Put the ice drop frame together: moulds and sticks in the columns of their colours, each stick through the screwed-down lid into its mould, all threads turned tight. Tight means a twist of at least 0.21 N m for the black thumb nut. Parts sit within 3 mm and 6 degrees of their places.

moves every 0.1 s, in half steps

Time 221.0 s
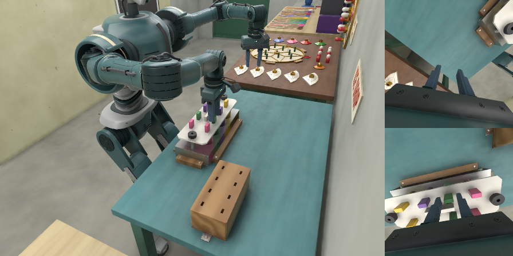C535 R513624450500600500455500411036e479556385 L562610530500600500400500495038e530562597

R488458471
R477460444
R468464423
R463468414
R463470411e407492452
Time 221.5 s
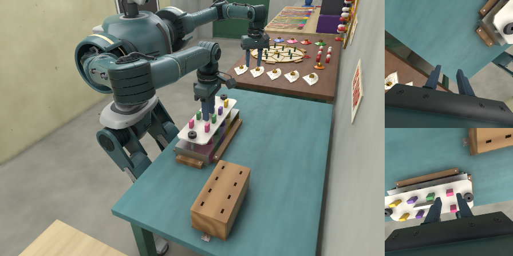C535 R508614436500600500455500410036e463553373 L562610530500600500400500495038e530562597

R463468411
R463470411
R463472408
R464474412
R466478419
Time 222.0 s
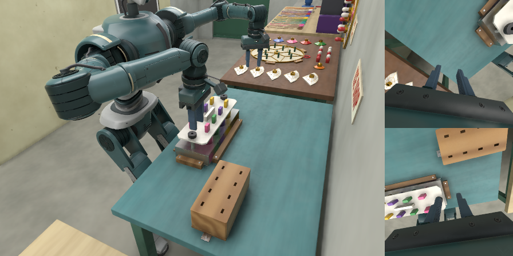C535 R496605409500600501456501410036e436554364 L562610530500600500400500495038e530562597

R472482434
R482486453
R491492474
hold
hold
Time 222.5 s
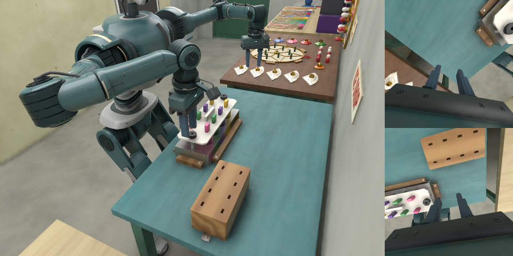C535 R492602398500600501456501410036e426556363 L562610530500600500400500495038e530562597

R500500500
hold
hold
hold
hold
